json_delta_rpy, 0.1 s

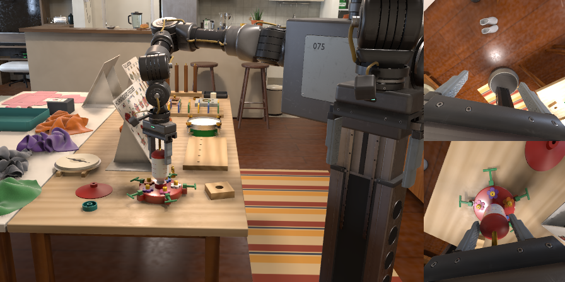R 369 -461 131, 0 0 -100, 6 -100 0, 64. L 544 294 369, 0 0 -100, 0 -100 0, 110. Base. Camera 1126 558 597, -66 -69 -31, -72 69 2

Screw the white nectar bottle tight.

{"right": {"position": {"x": -0.2, "y": -0.3, "z": 0.4}, "rotation": {"roll": 0.2, "pitch": -0.3, "yaw": 12.1}}}
